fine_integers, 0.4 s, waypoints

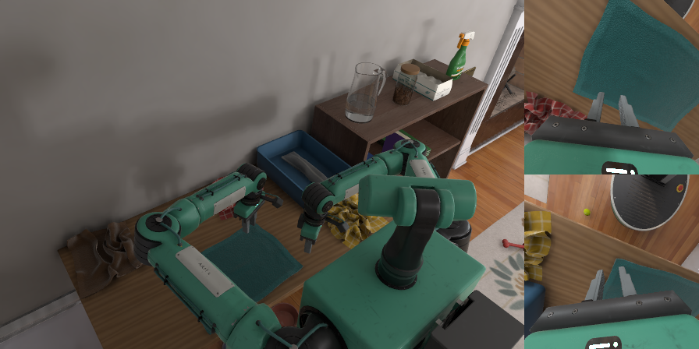R 402 -152 104, 1 0 -100, -50 87 0, 28. L 574 -44 113, 0 0 -100, -33 94 0, 28. Base. Camera -157 535 1158, 57 -49 -66, -62 -78 4
40152,-15242,10439,-8139,30282,8,2796,57371,-4413,11338,5281,-30968,-42,2829,0,0,0

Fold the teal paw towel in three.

40280,-13757,9962,-414,31403,16,2796,62209,-12710,9677,22,-31483,-3,2829,-3,-6,0
